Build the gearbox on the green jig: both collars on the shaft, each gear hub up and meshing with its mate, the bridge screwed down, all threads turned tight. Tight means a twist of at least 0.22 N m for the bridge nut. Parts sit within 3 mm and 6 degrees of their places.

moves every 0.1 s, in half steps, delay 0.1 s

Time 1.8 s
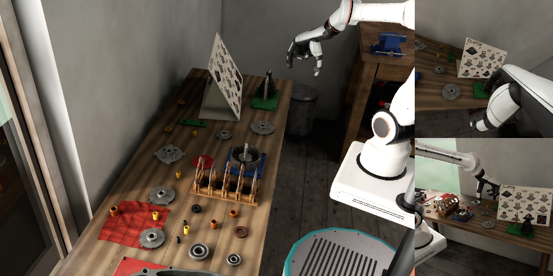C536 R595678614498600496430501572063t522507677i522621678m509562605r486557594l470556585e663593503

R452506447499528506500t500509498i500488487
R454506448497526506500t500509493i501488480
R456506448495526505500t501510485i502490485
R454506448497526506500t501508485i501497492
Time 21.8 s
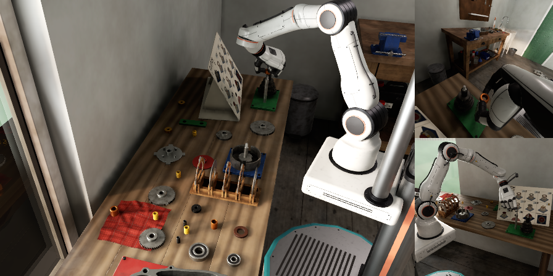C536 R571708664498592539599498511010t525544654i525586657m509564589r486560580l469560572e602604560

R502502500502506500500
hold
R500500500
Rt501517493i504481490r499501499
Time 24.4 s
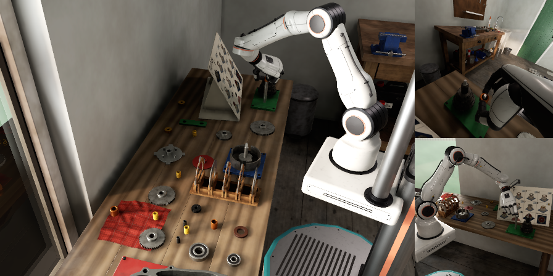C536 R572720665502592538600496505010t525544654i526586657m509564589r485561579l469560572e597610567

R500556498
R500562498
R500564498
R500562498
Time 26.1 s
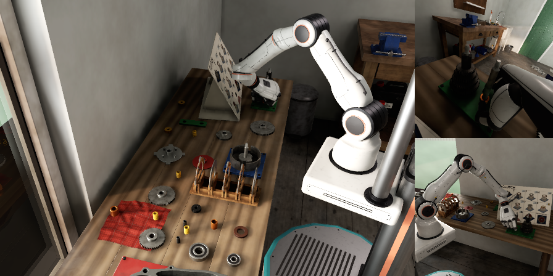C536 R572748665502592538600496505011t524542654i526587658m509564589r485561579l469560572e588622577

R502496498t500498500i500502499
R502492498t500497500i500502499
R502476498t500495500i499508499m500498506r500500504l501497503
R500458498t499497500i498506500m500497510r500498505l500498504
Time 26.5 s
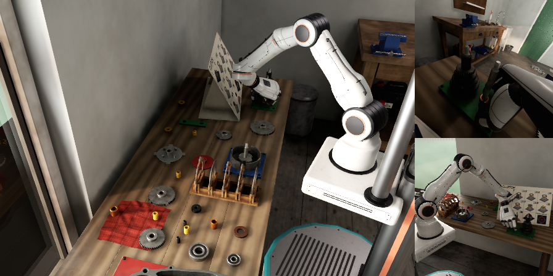C536 R572747665502592538600496506016t524540654i526590657m509564589r485561579l469559572e588622577

R500430498t500499500m500497511r500497510l501497508
R502410498m500500509l501500505
R502398498m500501506r500500505l501500503
R502396498r500500503l501500502
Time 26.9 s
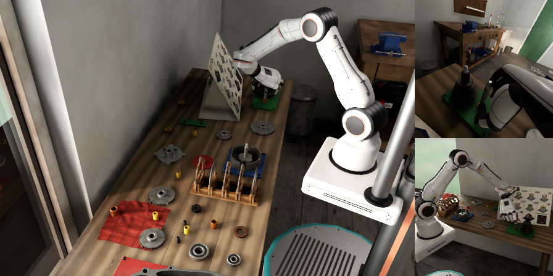C536 R572731665502592538600496506019t524538654i524595657m509561603r485558590l469557580e593615572

R500404498m500500502r500500503l500500502
R503424496500500498500l500500502
R501448496500492498500r500499502l501500502
R497472491500482500500
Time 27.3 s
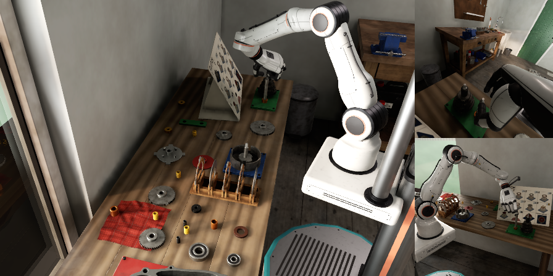C536 R572711665501592538600496507019t524538654i524595657m509561605r486558593l469556583e598608565

R488484478500472502500l501499501
R478492460500464502500l500499501
R465502443500464502500
R455512432500470502500
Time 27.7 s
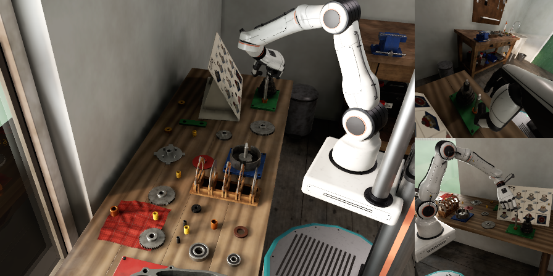C536 R567709659492593537595497530019t524538654i524595657m509561605r486557594l469555584e604602557

R447520426500480502500
R444524424500488502500
R442524423498494502500
R442522423498496502500
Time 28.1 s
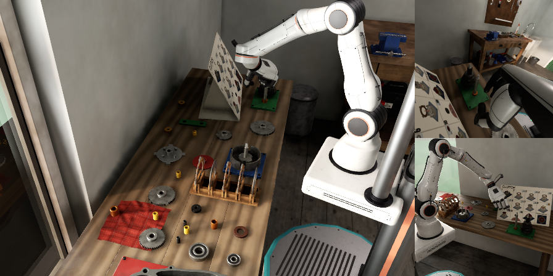C536 R555714642486592536590497543019t524538654i524595657m509561605r486557594l469555584e604599549

R440524423
R440526423
R441528425
R441528425498498502500
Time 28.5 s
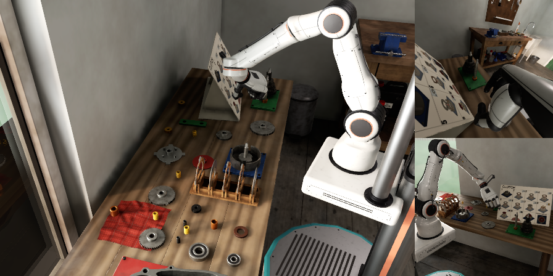C536 R541719626485592536590497544019t524538654i524595657m509561605r486557594l469555584e598601545

R441532425
R443534428
R445540430498502502500
R448548433
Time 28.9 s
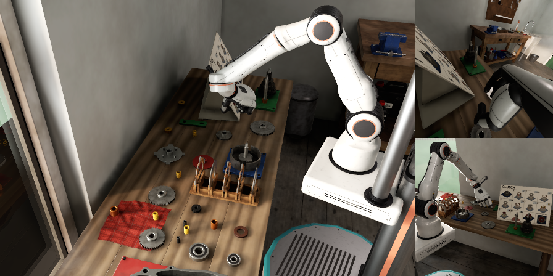C536 R528727609485592536590497544019t524538654i524595657m509561605r486557594l469555584e589605542

R457556442498502502500
R467558456498504502500
R480550472498504502500
R492534487
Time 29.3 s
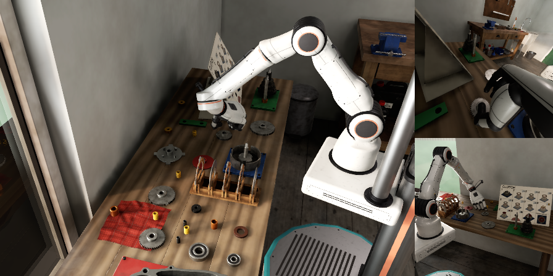C536 R519739597486592536591497542019t524538654i524595657m509561605r486557594l469555584e577612539

R499520496498502502500
R500510500
hold
hold
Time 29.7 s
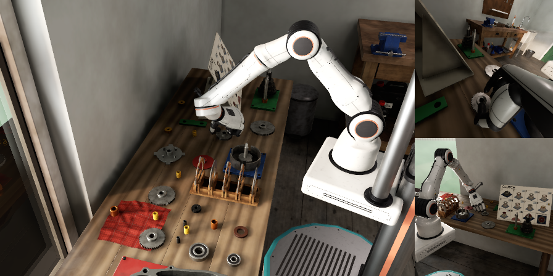C536 R518743596486592536591498540019t524538654i524595657m509561605r486557594l469555584e573616539

hold
R502500500
hold
R502500500
R504500503
hold
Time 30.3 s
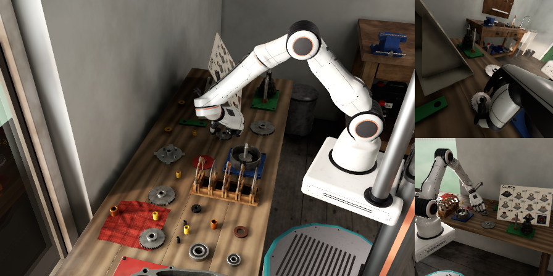C536 R518743596486593535591498540019t524538654i524595657m509561605r486557594l469555584e573616540

hold
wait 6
R502496498
hold
R502498500
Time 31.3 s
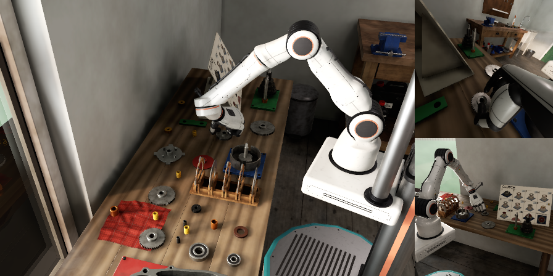C536 R519743596486593535591498540019t524538654i524595657m509561605r486557594l469555584e573616540

hold
hold
R503512507
R502524511
R501524506
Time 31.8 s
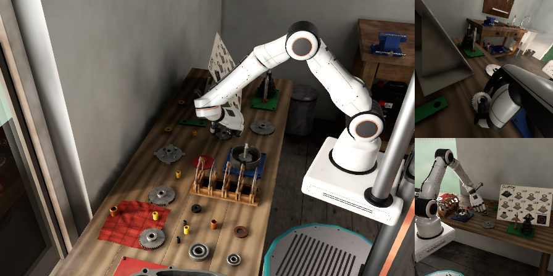C536 R519744597486593535591498540019t524538654i524595657m509561605r486557594l469555584e572616540

R502516502
R502512500
R502508500
hold
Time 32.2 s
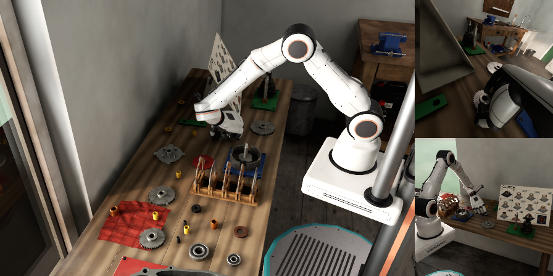C536 R519749598486593535591498540019t524538654i524595657m509561605r486557594l469555584e570619541

hold
R502502500t500501501
hold
Rt499501501
hold
Rt500502500i500497500
Rt500504500i500495500
Ri500495500
Ri500501500
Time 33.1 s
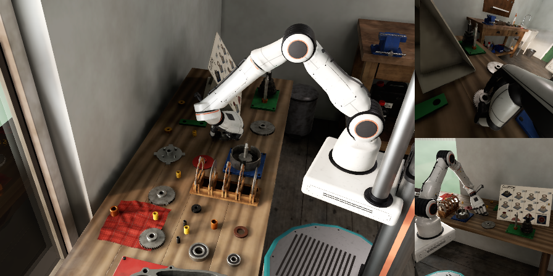C536 R518749598486593535591498540014t525541654i524593656m509561605r486557594l469555584e570619541

Rt500501499i501497499
Rt500508497i502490496m500500496r500501497l501501497
R504502501t501514494i503483493r500500496l501501496
Rt501516494i503483492m500500495r500500496
Rt501517493i503483492m500500495r500500496l501501496
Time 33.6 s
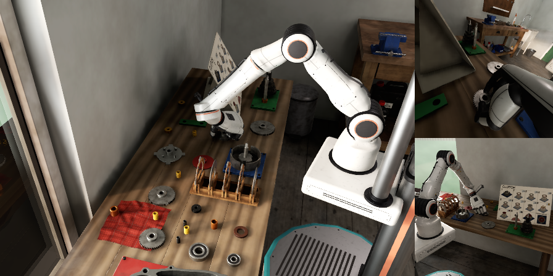C536 R519750598486593535591498540012t525542654i525591656m509562601r486557591l470556581e570619541

Rr500500496
Rm500500496r500501496l501501497
R502500500m500500496r500501496l500501497
R502496500
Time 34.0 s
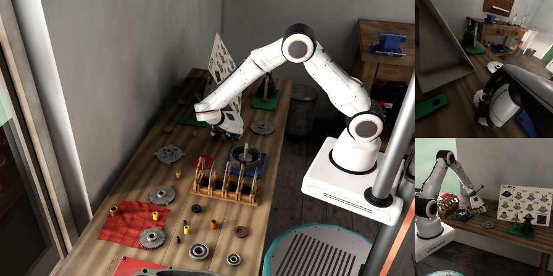C536 R518750598486593535591499540012t525542654i525591656m509562596r486557586l470558577e570619541

R502494500m500500496r500501496l500501497
R502492500t501515494i502484493m500501496r500501496l500501497
R502488500t501511496i501488496m500501496l500501497
R502486498t501508497i501491497m500501497r499502497l500501498
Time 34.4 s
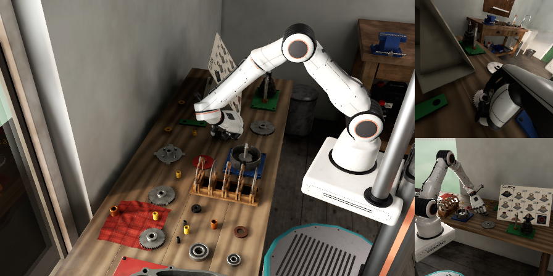C536 R518749598486593535591498540012t524542655i525590656m509562591r486558581l469559573e570619541

R502484498t502510496i502490496m500502498
R502484500t501512495i502488495r499502499
R502488500t501514494i502486494m500501500r500502500
Rt502516493i503485493
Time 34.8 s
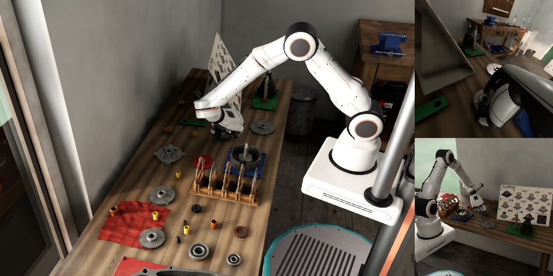C536 R518746598486593535591498541013t525542655i525590657m509564588r485560579l469560572e572617541

Rt502518492i503483492
hold
R504494501t502520491i503481491
R506482501
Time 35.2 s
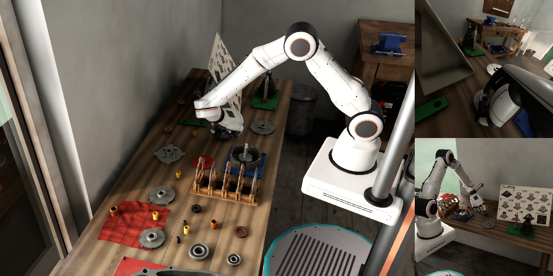C536 R518746598486593535591498540013t525542655i525590657m509564588r486561579l469560572e572617540

R509464506
R519444517
R531432534
R538426549
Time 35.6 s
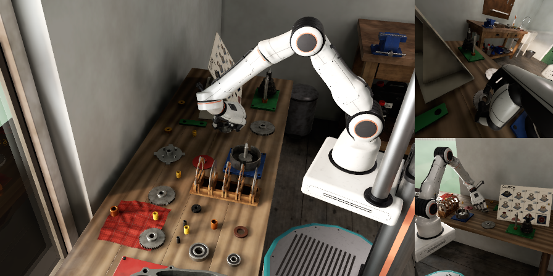C536 R521737600486593535591498541013t525542655i525590657m509564588r486561579l469560572e576613540

R547428559
R550434563
R552436567500502498500
R552438567
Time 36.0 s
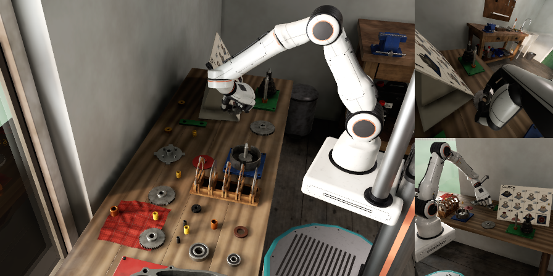C536 R530724612486593534591499541013t525542655i525590657m509564588r486561579l469560572e589605543

R551442569
R555442572
R555446570
R555448570
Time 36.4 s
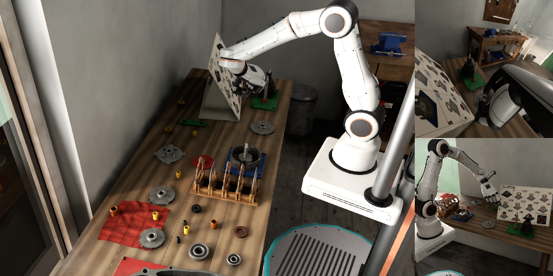C536 R542710629486593534591499541013t525542655i525590657m509564588r486561579l469560572e599600545

R557452572
R561456575
R561464573
R563474573
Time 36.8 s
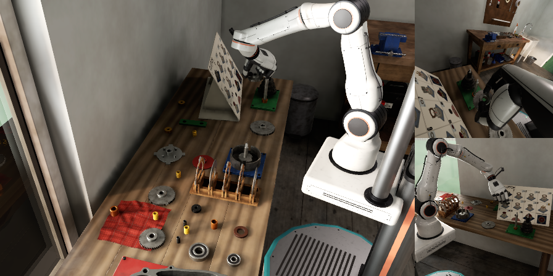C536 R555700646486593534591499541013t525542655i525590657m509564588r486561579l469560572e607598547

R563484573
R558502568
R547522559
R530530539
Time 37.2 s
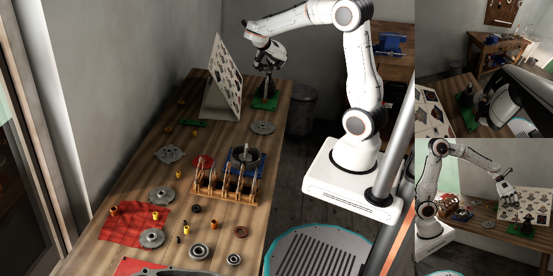C536 R568700661486593533591499541013t525542655i525590657m509564588r486561579l469560572e610598551

R515528521
R503520505
R500512500
R500502498
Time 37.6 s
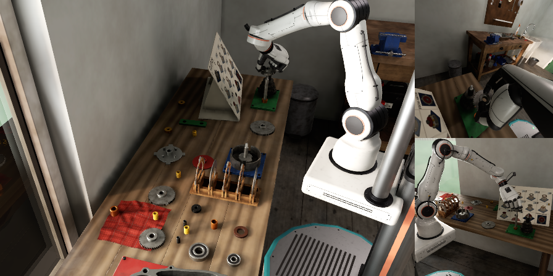C536 R571705666486593534592499540013t525542655i525590657m509564588r486561579l469560572e609600555

hold
hold
R500498498
hold
hold
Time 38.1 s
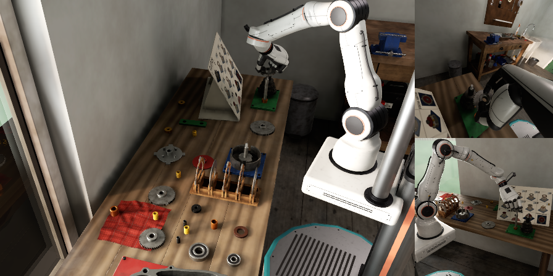C536 R571706666487593535592498540013t525542655i525590657m509564588r486561579l469560572e609600555

hold
R501496496
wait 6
R502498498500500502500
R502498498499498504500
